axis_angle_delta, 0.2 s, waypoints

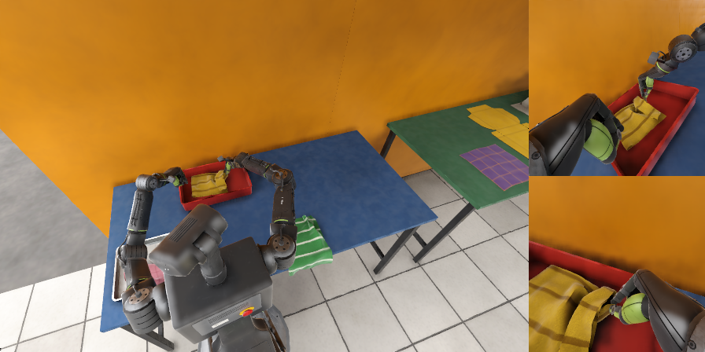R 710 -209 853, 7 37 -92, 98 -19 0, 0, tips 13 39 125, 16 52 126, 6 45 63, -10 42 56, -22 42 51. L 610 15 978, 1 -39 -92, -85 49 -22, 0, tips 21 -44 80, 17 -46 124, 6 -43 75, -10 -41 66, -22 -39 60. Base. Camera -284 -29 1909, 62 -26 -74, -40 -92 -2

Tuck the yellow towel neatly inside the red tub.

right position: 0.0 0.0 0.0; gripper: 0.0; thumb: 0.2 1.2 -0.4; index: 0.2 -1.2 -0.4; middle: 0.0 -0.1 0.1; ring: 0.0 0.0 0.0; little: 0.1 -0.1 0.1
left position: 0.4 -3.7 -1.1; rotation: 0.23 0.60 -0.76 2.7; thumb: 0.0 0.0 0.0; index: 0.0 -0.2 0.1; middle: 0.0 0.0 0.1; ring: 0.0 0.0 0.0; little: 0.0 0.0 0.0
base: 0.0 0.0 0.0
